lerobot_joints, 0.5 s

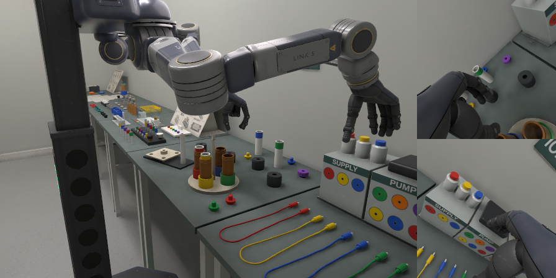R joints 91 80 -73 75 88 -68 -21, 451 -572 1063, 0 0 -100, 100 0 0, 96, tips 15 -12 123, 21 106 124, 4 106 125, -13 107 122, -28 104 102. L joints -13 99 -110 94 60 -77 106, 404 -135 995, 1 1 -100, -99 14 -1, 40, tips 15 -19 125, 24 -74 125, 6 -75 126, -10 -40 66, -21 -39 60. Torso joints 637. Base. Camera -180 -942 1245, 48 83 -29, 86 -51 -1
{"right_j1.pos": 91.2, "right_j2.pos": 79.9, "right_j3.pos": -73.2, "right_j4.pos": 74.6, "right_j5.pos": 87.8, "right_j6.pos": -68.1, "right_j7.pos": -20.5, "right_grip.pos": 100, "right_thumb_x.pos": 15.0, "right_thumb_y.pos": -12.0, "right_thumb_z.pos": 123.1, "right_index_x.pos": 21.1, "right_index_y.pos": 105.7, "right_index_z.pos": 124.2, "right_middle_x.pos": 4.0, "right_middle_y.pos": 106.3, "right_middle_z.pos": 125.3, "right_ring_x.pos": -12.5, "right_ring_y.pos": 106.7, "right_ring_z.pos": 121.6, "right_little_x.pos": -28.1, "right_little_y.pos": 104.4, "right_little_z.pos": 102.2, "left_j1.pos": -12.8, "left_j2.pos": 98.8, "left_j3.pos": -110.4, "left_j4.pos": 93.6, "left_j5.pos": 59.8, "left_j6.pos": -77.5, "left_j7.pos": 106.4, "left_grip.pos": 42, "left_thumb_x.pos": 15.1, "left_thumb_y.pos": -19.1, "left_thumb_z.pos": 124.5, "left_index_x.pos": 24.1, "left_index_y.pos": -74.2, "left_index_z.pos": 125.3, "left_middle_x.pos": 6.3, "left_middle_y.pos": -74.6, "left_middle_z.pos": 125.7, "left_ring_x.pos": -9.6, "left_ring_y.pos": -39.7, "left_ring_z.pos": 66.1, "left_little_x.pos": -21.1, "left_little_y.pos": -39.3, "left_little_z.pos": 59.9, "t1.pos": 637.3, "forward.pos": 0.0, "left.pos": 0.0, "turn_left.pos": 0.0}

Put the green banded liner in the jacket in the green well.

{"right_j1.pos": 91.3, "right_j2.pos": 79.9, "right_j3.pos": -73.2, "right_j4.pos": 74.7, "right_j5.pos": 87.9, "right_j6.pos": -68.2, "right_j7.pos": -20.6, "right_grip.pos": 100, "right_thumb_x.pos": 14.9, "right_thumb_y.pos": -12.0, "right_thumb_z.pos": 123.1, "right_index_x.pos": 21.1, "right_index_y.pos": 105.6, "right_index_z.pos": 124.3, "right_middle_x.pos": 3.9, "right_middle_y.pos": 106.3, "right_middle_z.pos": 125.3, "right_ring_x.pos": -12.6, "right_ring_y.pos": 106.7, "right_ring_z.pos": 121.6, "right_little_x.pos": -28.2, "right_little_y.pos": 104.3, "right_little_z.pos": 102.2, "left_j1.pos": -9.0, "left_j2.pos": 93.7, "left_j3.pos": -113.0, "left_j4.pos": 74.0, "left_j5.pos": 59.8, "left_j6.pos": -63.2, "left_j7.pos": 89.3, "left_grip.pos": 43, "left_thumb_x.pos": 15.2, "left_thumb_y.pos": -18.6, "left_thumb_z.pos": 124.5, "left_index_x.pos": 24.0, "left_index_y.pos": -74.3, "left_index_z.pos": 125.3, "left_middle_x.pos": 6.3, "left_middle_y.pos": -74.7, "left_middle_z.pos": 125.7, "left_ring_x.pos": -9.7, "left_ring_y.pos": -39.7, "left_ring_z.pos": 66.2, "left_little_x.pos": -21.7, "left_little_y.pos": -39.2, "left_little_z.pos": 59.3, "t1.pos": 636.4, "forward.pos": 0.0, "left.pos": 0.0, "turn_left.pos": 0.0}
